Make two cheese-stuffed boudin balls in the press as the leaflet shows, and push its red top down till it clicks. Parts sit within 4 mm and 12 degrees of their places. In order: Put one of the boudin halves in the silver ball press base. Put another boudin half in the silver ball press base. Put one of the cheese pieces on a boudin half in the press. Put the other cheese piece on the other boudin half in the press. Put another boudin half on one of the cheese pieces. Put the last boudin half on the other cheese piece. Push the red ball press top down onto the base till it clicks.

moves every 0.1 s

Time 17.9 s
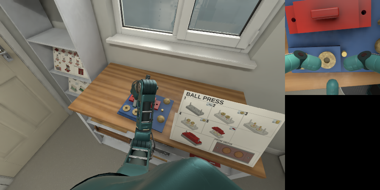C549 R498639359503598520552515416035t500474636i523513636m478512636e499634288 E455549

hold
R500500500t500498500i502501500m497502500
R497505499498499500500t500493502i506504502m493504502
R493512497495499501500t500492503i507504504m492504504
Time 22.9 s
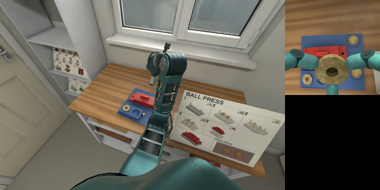C549 R519596366510587549555536425045t500469636i526515636m474515636e516614304 E455549

R506489502
hold
hold
hold
B499500501
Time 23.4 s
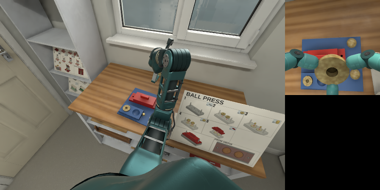C549 R522592367511586550555537425045t500469636i526515636m474515636e517612305 E455549

Ri498497499m502497499 B495500504
Ri498497499m502497499 B489500510
Ri498497499m502497499 B483500515
Ri498497499m502497499 B478500520
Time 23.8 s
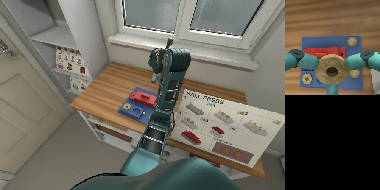C549 R522592367511586550555537425045t500469636i526515636m474515636e517612304 E455549

Ri498497499m502497499 B473499525
Ri498497499m502497499 B467499530
R499499500i498497499m502497499 B462499533
R500499499i498497499m502497498 B457499537
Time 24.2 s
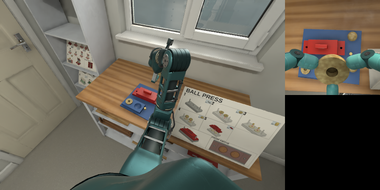C549 R522592367511586550555537425045t500469636i526515636m474515636e517612304 E455549

Ri498497499m502497498 B453498542
Ri498497499m502497499 B449498545
Ri498497499m502497499 B445497548
Ri498497499m502497499 B441497551
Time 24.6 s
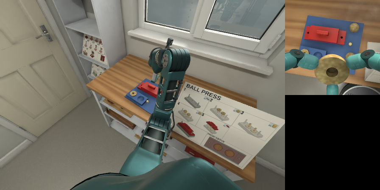C549 R522592367511586550555537425045t500469636i526515636m473515636e517612305 E455549

Ri498497499m502497499 B438497554
Ri498497499m502497499 B435497556
Ri498497499m502497499 B433496559
R500500500i498497499m502497499 B431496561
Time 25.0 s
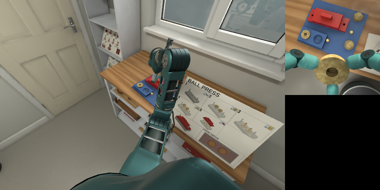C549 R522592367511586550555537425045t500469636i526515636m473515636e517612305 E455549

Ri498497499m502497499 B429496561
Ri498497499m502497499 B428496562
Ri498497499m502497499 B427495564
Ri498497499m502497499 B427495564
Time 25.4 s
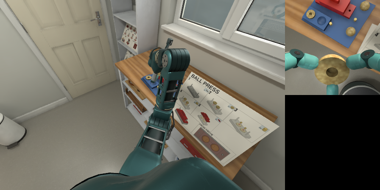C549 R521592367511586550555537425045t500469636i526515636m473515636e517612305 E455549

Ri498497499m502497499 B427495562
Ri498497499m502497499 B428496561
Ri498497499m502497499 B429496561
Ri498497499m502497499 B431496561
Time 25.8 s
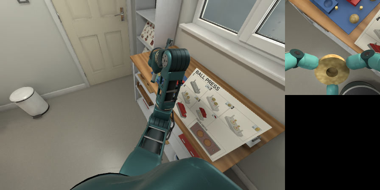C549 R521592367511586550555537425045t500469636i526515636m473515636e517612305 E455549

Ri498497499m502497499 B432496559
Ri498497499m502497499 B435496556
Ri498497499m502497499 B437496554
Ri498497499m502497499 B441496551
